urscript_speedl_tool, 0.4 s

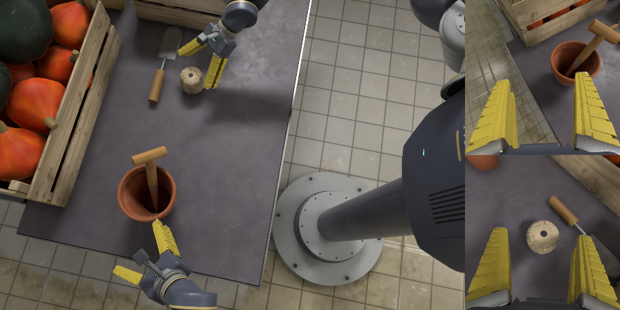R -115 1009 539, -60 68 -43, -59 0 81, 110. L -215 871 9, -60 64 48, 63 0 78, 105. Camera 1808, 0 97 26, 100 0 0

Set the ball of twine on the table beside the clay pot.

speedl(in_tool([-0.023, 0.001, 0.095, 0.00, 0.00, 0.00]), a=5) # right
rq_move(0) # right
speedl(in_tool([0.000, 0.000, 0.000, 0.00, 0.00, 0.00]), a=5) # left
rq_move(13) # left
